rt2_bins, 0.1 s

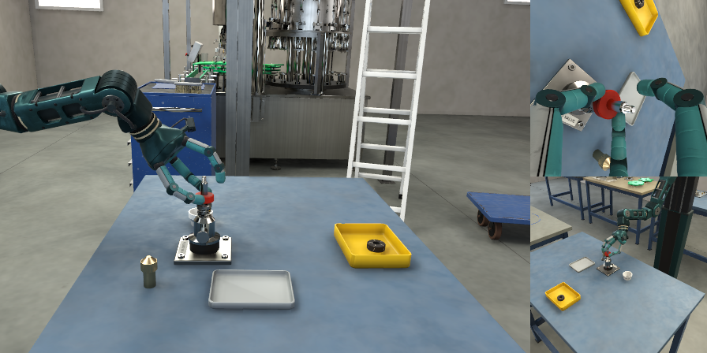R 659 -78 137, 70 -27 -66, 5 -91 42, 43, tips 0 -28 152, 30 17 153, -25 14 153. Base. Camera 646 -929 416, 14 95 -28, 99 -14 3

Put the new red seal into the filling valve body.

0 128 128 128 128 128 128 206 128 128 128 128 128 128 128 128 128 128 128 128
